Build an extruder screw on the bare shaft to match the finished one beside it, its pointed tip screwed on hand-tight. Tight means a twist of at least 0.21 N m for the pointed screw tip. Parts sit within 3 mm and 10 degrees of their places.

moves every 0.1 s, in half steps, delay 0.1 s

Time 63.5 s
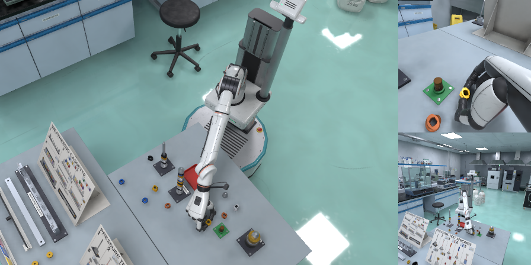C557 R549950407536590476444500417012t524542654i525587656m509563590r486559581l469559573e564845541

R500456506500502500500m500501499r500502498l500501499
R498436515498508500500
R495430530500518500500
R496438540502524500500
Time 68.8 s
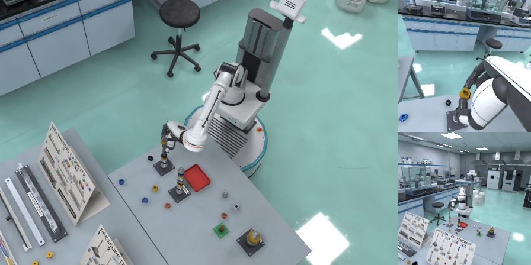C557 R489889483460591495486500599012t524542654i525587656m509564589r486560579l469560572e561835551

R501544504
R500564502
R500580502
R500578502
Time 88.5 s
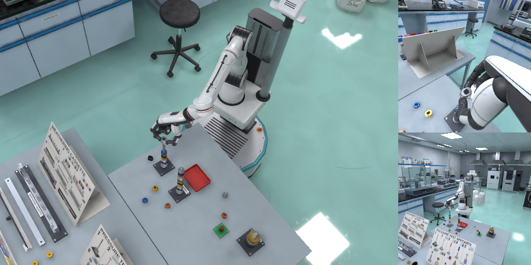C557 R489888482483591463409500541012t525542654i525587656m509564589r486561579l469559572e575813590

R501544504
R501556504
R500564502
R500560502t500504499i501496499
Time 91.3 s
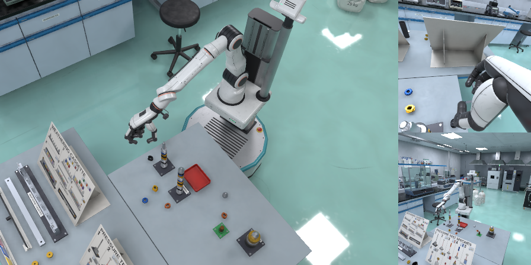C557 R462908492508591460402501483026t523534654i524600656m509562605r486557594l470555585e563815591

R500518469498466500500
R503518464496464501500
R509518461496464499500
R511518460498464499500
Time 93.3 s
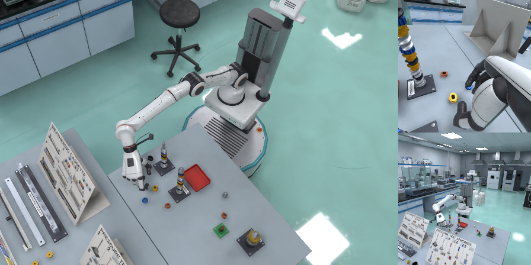C557 R473932453541591498495500400026t523534654i524600656m509562605r486557594l470555585e521865555

R517540487500488498500
R511524495500494498500
R506506500
hold
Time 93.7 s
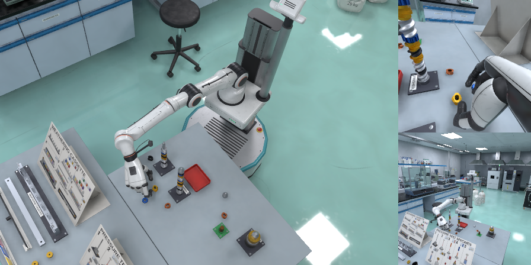C557 R476940450542591503505501400026t523534654i524600656m509562605r486557594l470555585e519879551

hold
R511522501t500502500
R521544503t501504500i500497500
R525548502t501506500i500495500
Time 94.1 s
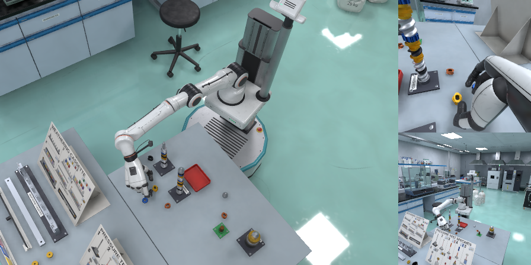C557 R477943450542591503505500400025t523535654i524599656m509562605r486557594l470555585e520875551

R521536503i500495500
R513520503i500495500
Ri501495500
Rt500501500i501495500
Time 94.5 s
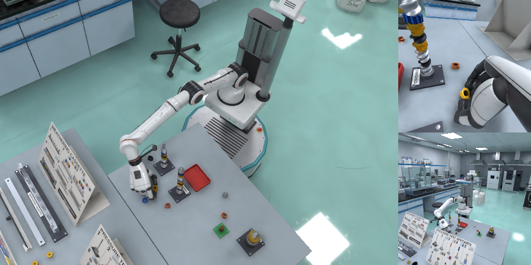C557 R481950450542591503505501400017t524540654i524594656m509562605r486557594l470555585e521872551

Rt500502500i501495500
Rt500503500i500495500
Rt500499500i500499500
Rt500502499i500497498m500500499r500500498l500500499
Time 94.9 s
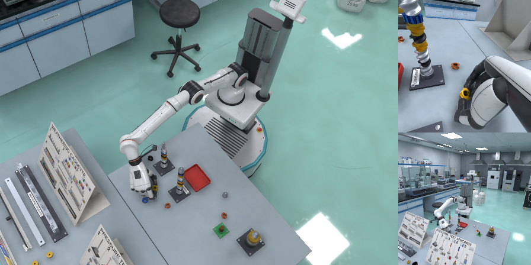C557 R481950450542591502505500400013t524541655i525589657m509562605r486557594l470555585e521872551

Rt500506498i501494497m500499495r500500496l501500496
Rt501508497i501493496r500500496
Ri501494497m500500495r500500496l501501496
R500494502t501508497i501492497m500500495r500500496l501501496
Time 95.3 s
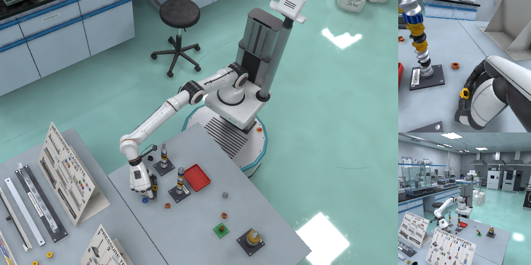C557 R481950450542591502505500400011t524542654i525588656m509561601r486557590l470555581e521872551

R500472502t501508498r500500496
R501446504m500500496r500501496l500501497
R501422514498498500500m500500496r500501496l500501497
R500410525500494500500
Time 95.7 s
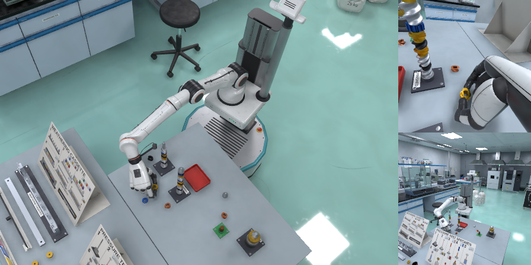C557 R481944450542591502505500400011t524542654i525588656m509561596r486557586l470557577e522870552

R499404535500492500500m500501496r499501496l500501497
R499406544502490500500
R500408549502490500500
R500410549501490498500m500502498r500502499l500501499
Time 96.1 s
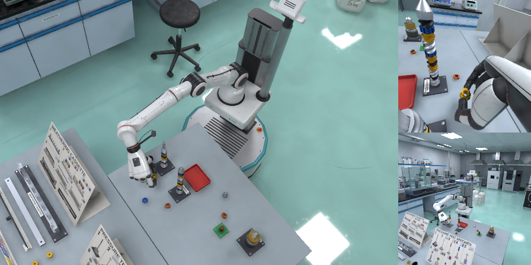C557 R480922458541591504511500401011t524542654i525587656m509562590r486558581l469558573e524859557

R500410549501490498500
R500412548501490498500
R500408549502490500500r499502499
R500408549502490500500
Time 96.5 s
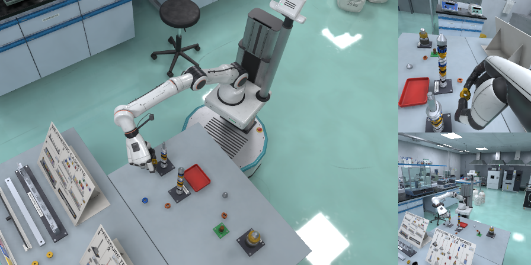C557 R480903468541591506517499401012t524542654i525587656m509564589r486560580l469559573e524853562

R504412549501490498500
R510420547503490497500
R522444540503492497500
R533468531501494498500
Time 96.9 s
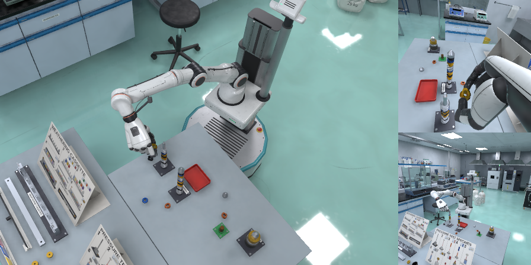C557 R480887477540591508522499402012t524542654i525587656m509564589r485561580l469559572e523853564

R525488518
R510496508502498500500
hold
hold
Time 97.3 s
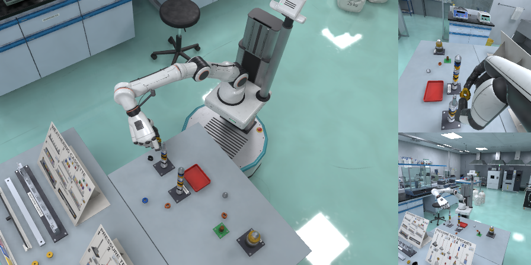C557 R484883481540591510525500403012t524542654i525587656m509564589r485561580l469559572e526846567

hold
hold
hold
R505498503
hold
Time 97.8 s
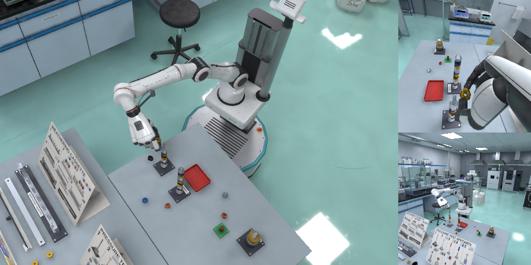C557 R484883481541591511525500403012t524542654i525587656m509564589r485561580l469559572e527845567

R502496501
hold
hold
R518502506499504502500
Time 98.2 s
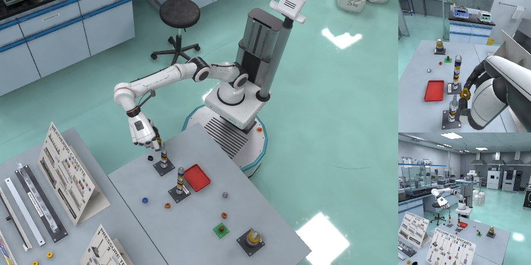C557 R484883481541591511525500403012t524542654i525587656m509564589r485561580l469559572e527846567

R536506512499508502500
R536510512499508504500
R520522507499506504500
R507530504
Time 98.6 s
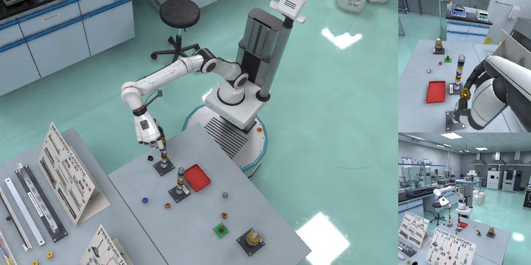C557 R490886483539592508520500402012t524542654i525587656m509564589r485561580l469559572e536834572

R503530503
R500534502
R500542502
R500546502t501504499i501496499
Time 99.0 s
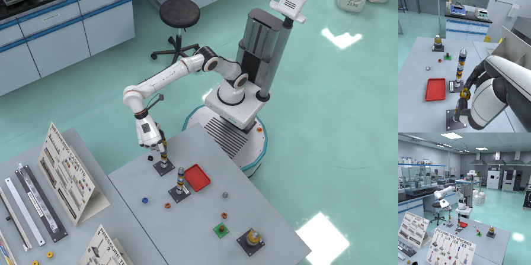C557 R490893483539592508520500402012t524542654i525587656m509564589r485561580l469559572e536833573

R500536502t500499500i500500501
R500520502i500501500
Rt500498500i500502499
Rt500498500i500502499
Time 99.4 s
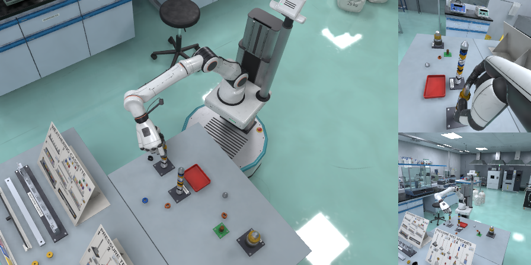C557 R490900483539592508520500402015t524541654i525589657m509564589r485561580l469559572e536834572

Rt500497500i500503500
R502498501t499492501i499509500m500498507r500500504l500500503
Rt499495500m500499508r500499506l500499505
Ri499506500m500500508r500497510l502495506
Rm500500508r500498506l501497507
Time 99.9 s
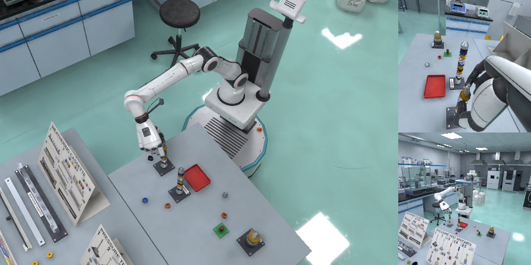C557 R490900483539592508520500402026t523534655i524598656m509563596r485560585l468558576e536834572

R485494498500502500500m500499507r500501504l500500504
R463488491m500499506r500500503l500501504
R445498477500508500500
R437516456500520498500r500499502
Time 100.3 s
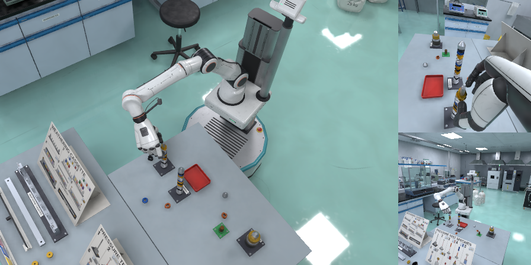C557 R486899482539592507519500402026t523534654i524599656m509562604r486559591l469556582e533837571

R446534441500528498500r500499502l501499501
R464548437500532500500
R476554436498536500500
R476554436496538501500
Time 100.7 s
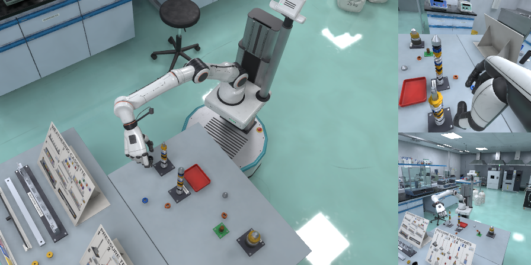C557 R475907468542591500498501400026t523534654i524599656m509562605r486557593l470555584e526848564

R476556436496536501500
R477556434496536501500
R477556434497538503500
R478556436497538503500
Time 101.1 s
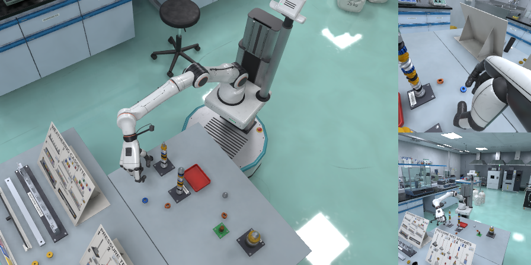C557 R470918455542590491475501403026t523534654i524599656m509562605r486557593l470555584e526851561

R482562436497536503500
R485568440499532502500
R494566450499526502500
R502556468497516503500
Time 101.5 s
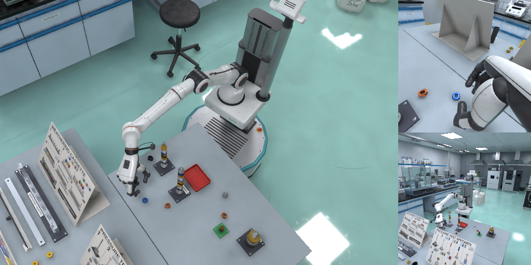C557 R465932441539590481452502412026t523534654i524599656m509562605r486557593l470555584e526857555

R506534484497508503500
hold
hold
hold
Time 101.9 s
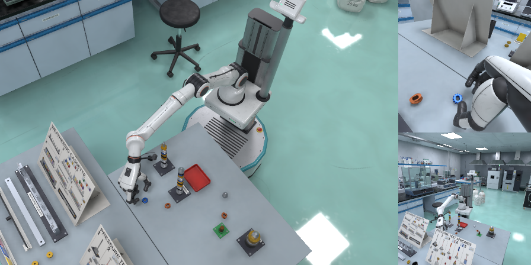C557 R465940436536590477445501416026t523534654i524599656m509562605r486557593l470555584e527859553

hold
hold
hold
R500500500
hold
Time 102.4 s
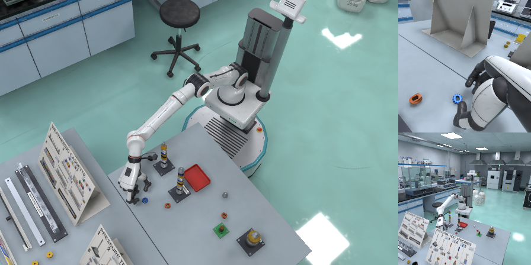C557 R465940436536590477445500416026t523534654i524599656m509562605r486557593l470555584e527859553

hold
hold
R508520498t501502500i500499500
R516542492t501504500i500497500
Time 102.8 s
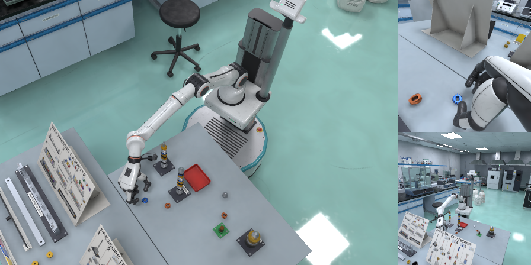C557 R465941436536590477445500416026t523534654i524599656m509562605r486557593l470555584e527859553

R520550489t501506500i501495500
R518536489i500495500
R509518496i500495500
Ri500495500
